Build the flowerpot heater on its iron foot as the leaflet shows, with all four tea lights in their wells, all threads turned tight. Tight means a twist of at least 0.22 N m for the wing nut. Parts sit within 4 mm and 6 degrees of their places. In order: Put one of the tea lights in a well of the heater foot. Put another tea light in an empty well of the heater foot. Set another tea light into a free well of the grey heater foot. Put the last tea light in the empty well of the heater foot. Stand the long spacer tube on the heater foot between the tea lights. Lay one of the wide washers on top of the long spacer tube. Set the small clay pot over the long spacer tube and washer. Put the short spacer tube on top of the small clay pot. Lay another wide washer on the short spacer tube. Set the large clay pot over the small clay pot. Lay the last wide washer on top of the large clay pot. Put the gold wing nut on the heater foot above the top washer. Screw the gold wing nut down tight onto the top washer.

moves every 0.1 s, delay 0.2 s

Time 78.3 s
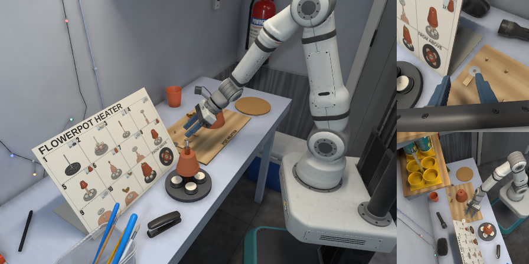C535 R485655469429570491487500599043e573538447

R491510505
R497503501500501500500
hold
R500499500
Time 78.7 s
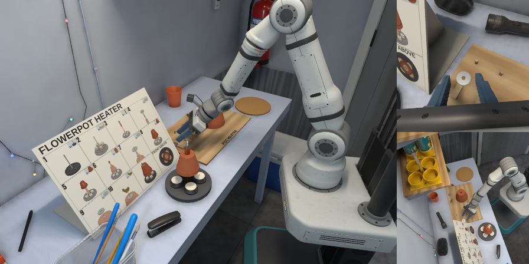C535 R478664473428569499498500600043e563543451

R499501500
R497504500
R495509500
R491513500
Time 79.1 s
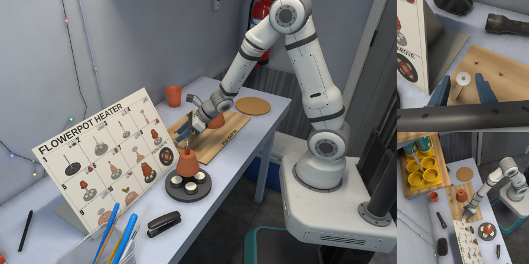C535 R478664473428569499499500600043e562543451

R490516500
R491515500
R492512500
R494507500500500501500
